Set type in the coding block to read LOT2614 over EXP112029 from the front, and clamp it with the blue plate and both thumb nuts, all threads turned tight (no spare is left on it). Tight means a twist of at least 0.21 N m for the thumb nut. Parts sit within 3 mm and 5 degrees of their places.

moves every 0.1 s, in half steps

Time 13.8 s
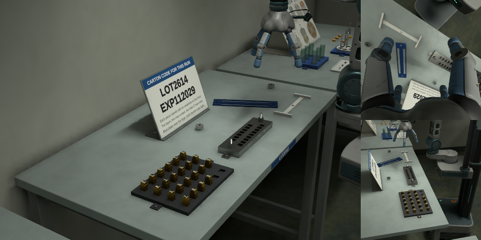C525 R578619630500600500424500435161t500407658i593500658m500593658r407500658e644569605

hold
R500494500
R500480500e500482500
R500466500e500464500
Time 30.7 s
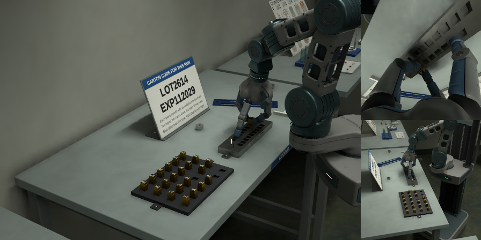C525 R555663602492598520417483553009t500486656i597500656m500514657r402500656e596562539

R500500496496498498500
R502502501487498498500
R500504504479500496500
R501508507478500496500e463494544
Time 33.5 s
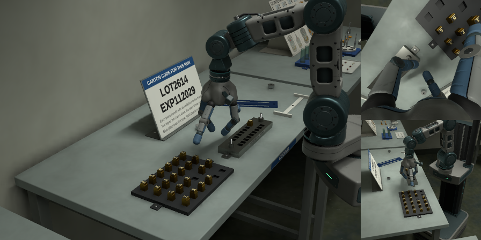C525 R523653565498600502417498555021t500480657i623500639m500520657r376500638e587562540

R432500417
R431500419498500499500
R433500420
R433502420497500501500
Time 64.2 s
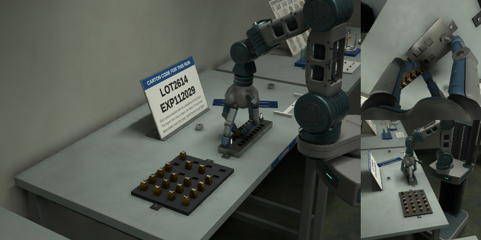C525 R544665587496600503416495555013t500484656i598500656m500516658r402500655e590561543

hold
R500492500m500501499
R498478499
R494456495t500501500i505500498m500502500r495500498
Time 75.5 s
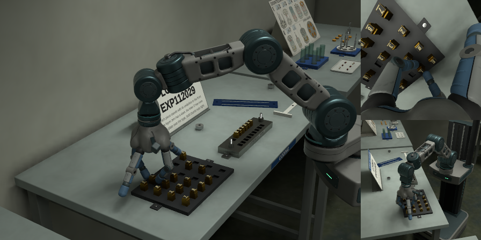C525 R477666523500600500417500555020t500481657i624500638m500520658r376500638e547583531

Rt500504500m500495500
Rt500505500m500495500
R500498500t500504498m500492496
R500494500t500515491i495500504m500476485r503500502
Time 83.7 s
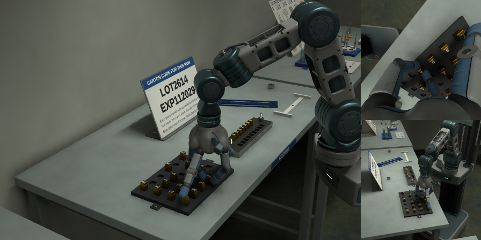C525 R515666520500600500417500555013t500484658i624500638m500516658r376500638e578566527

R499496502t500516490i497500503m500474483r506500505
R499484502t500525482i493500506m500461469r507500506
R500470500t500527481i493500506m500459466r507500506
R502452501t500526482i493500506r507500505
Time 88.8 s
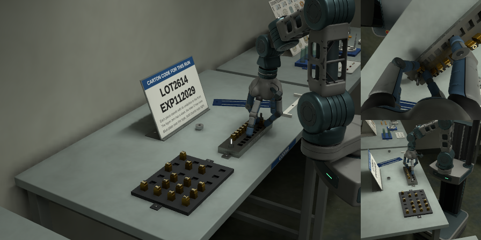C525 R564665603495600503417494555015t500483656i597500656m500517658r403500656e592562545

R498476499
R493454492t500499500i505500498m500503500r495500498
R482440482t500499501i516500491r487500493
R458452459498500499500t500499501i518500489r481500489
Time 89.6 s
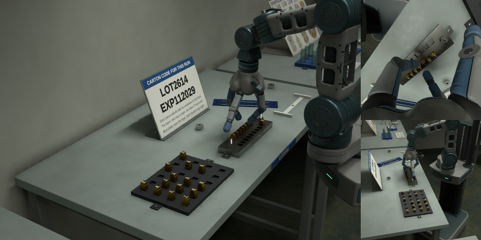C525 R545653584498600503417496555021t500480657i621500640m500520657r379500641e596561536

R419500420497500501500r496500496
R418500417496498500500r498500498
R417500419
R418502422498500499500r499500500
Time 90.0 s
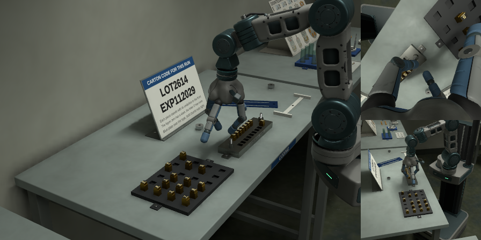C525 R528653567499600502416498555022t500480658i624500638m500520657r376500638e591562536

R419502420
R419500420497500501500
R418500422497500501500
R420508422
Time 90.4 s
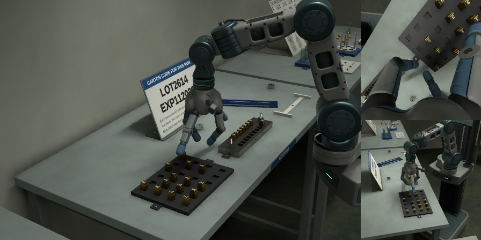C525 R511653549500600501417499555022t500480658i624500638m500520657r376500638e580565535

R426518428498498499500e440528486
R450540453e450528489
R473560478
R491556496
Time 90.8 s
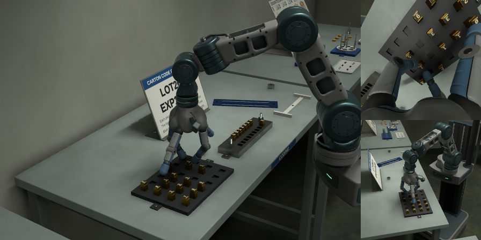C525 R502663540501600501416500555022t500480658i624500638m500520657r376500638e569570533

R498538499
R502516501
R501504503
hold
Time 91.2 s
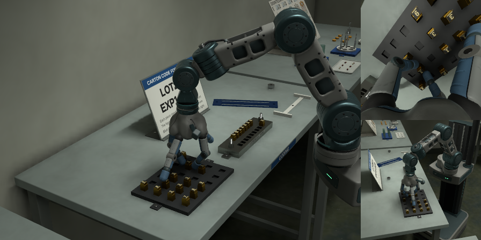C525 R502666540500600500416500555022t500480658i624500638m500520657r376500638e567571533

hold
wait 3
R500502500t500505500m500495500
R500504500500502500500
Rt500505500
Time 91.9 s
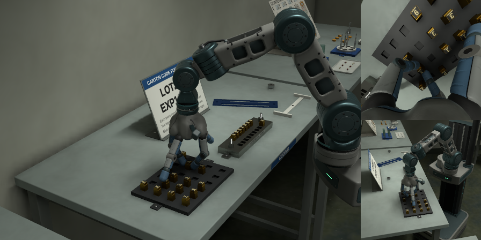C525 R502667540500600500417500555014t500484658i624500638m500517658r376500638e567571533

Rt500506500m500495500
R499498502t500506497i499500501m500491496
R499496502t500516490i495500504m500475484r503500503
R498486499t500525481i493500506m500461469r506500506
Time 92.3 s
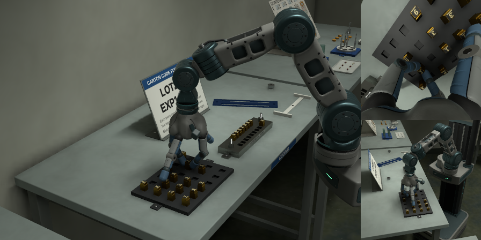C525 R502666541500600500417500555010t500486657i622500640m500515657r377500639e567571533

R500470500t500527480m500459466r507500506
R502452501i493500505m500460467r508500506
R505438507t500526482i493500505r507500506
R527442527502500501500i493500505r507500505
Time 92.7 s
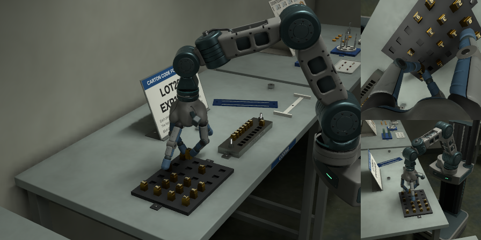C525 R503655541500600501417499555009t500487656i614500646m500515657r386500647e571569533

R552454548504500502500i493500505r507500505
R570474566505500503500t500526483i493500505r506500504
R577490574508500502500i493500504r506500504
R581500576509500500500i493500504
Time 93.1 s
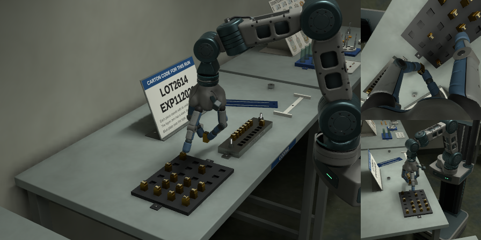C525 R518651556497600505417495555009t500487656i606500652m500515657r393500651e584564534

R581500576509500500500
R581500576508500502500i494500503
R581500576508500502500
R580500578508500502500
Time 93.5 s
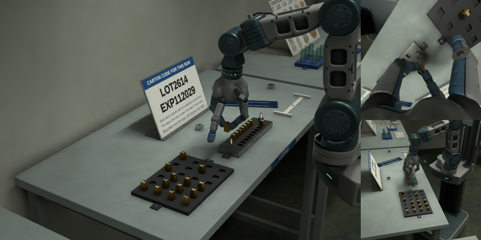C525 R534651572495599510417491554009t500487656i600500655m500515657r395500653e596562533

R580500578509500500500i497500501
R580500578509500500500
R581502576509500500500
R581504576508502502500
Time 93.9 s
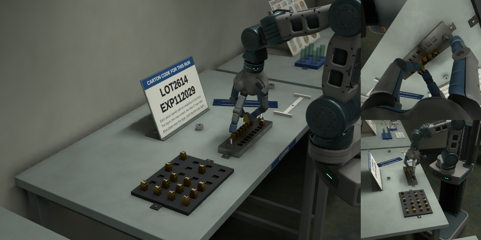C525 R551651588494599515417486553009t500487656i597500656m500515657r395500653e602561530

R575508573508502502500
R557528555506500501500
R535548533
R515548514m500459466
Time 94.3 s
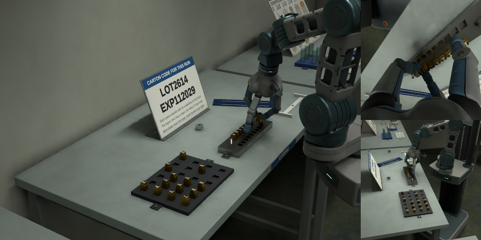C525 R562658598493598518417484553009t500487656i597500656m500515657r395500653e599562530

R504532504
R500514500
hold
R500500500
R500500500
hold
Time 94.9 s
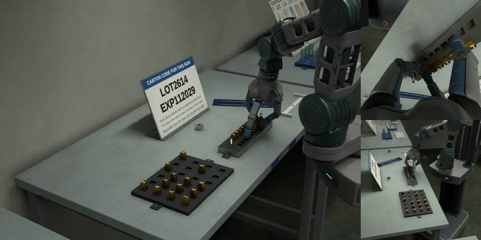C525 R562661598493598519417484553009t500487656i597500656m500515657r395500653e598562532

hold
hold
R500506500504500502500
R503512499
R502508496504500502500e510498503
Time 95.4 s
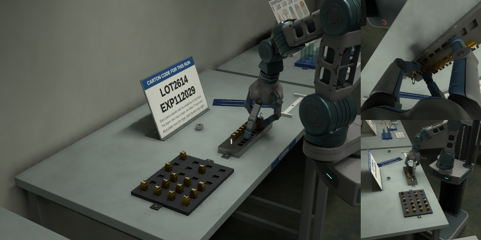C525 R562663598492598520417482553009t500487656i597500656m500515657r395500653e598562532

R500504496
R503500495500500500500
R501500498496500498500
R500502500488500496500
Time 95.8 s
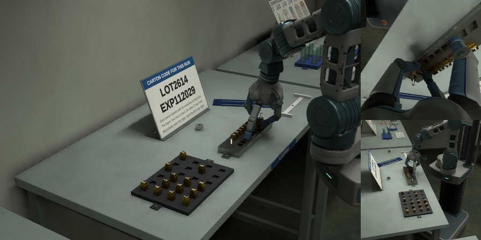C525 R562663598492598519417483553009t500487656i597500656m500515657r395500653e599561532

R500504504481500497500
R501508507480500499500t500525484m500459465
R501508507483500503500
hold
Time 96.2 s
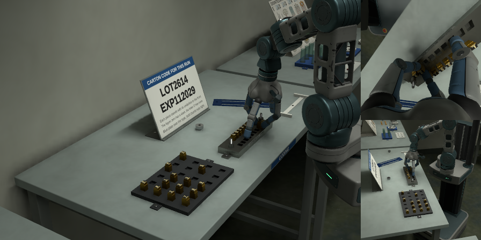C525 R562664599492599507417490555009t500487656i597500656m500514657r395500653e595561539

R502502501
hold
hold
Rt500519489m500467476
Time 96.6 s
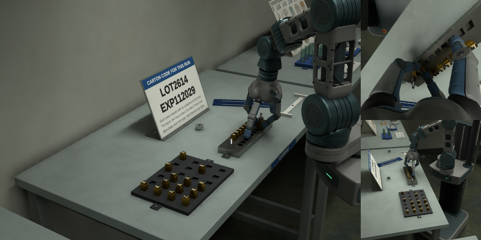C525 R562664599492599507417490555009t500487656i597500656m500514657r395500653e595561539

R500502500t500507497m500488494
R500504500t500499500m500501500
R500502500t500497500m500503500
R500490500t500497499m500503499
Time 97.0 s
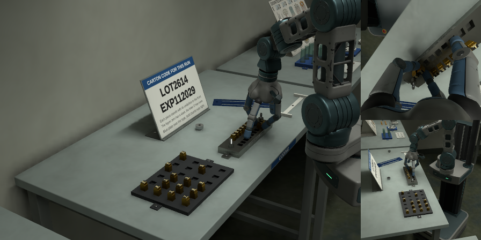C525 R562665599492599507417490555015t500484657i597500656m500518657r395500653e594561540

R500476500
R494454495t500499500i502500499r499500499
R484442483t500498501i512500494m500501501r492500494
R461454456498500499500t500498501i515500492m500501501r489500493
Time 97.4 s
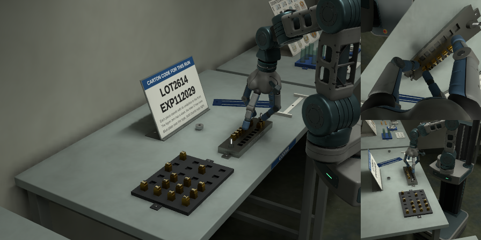C525 R560655596492599507417490555018t500482657i603500653m500519657r391500650e597561535

R440478432t500498501i519500489m500502501r487500491
R426494421496500498500i516500489r488500491
R423500417i512500490m500501500r492500493
R425502418496500498500t500499500i508500493r494500495
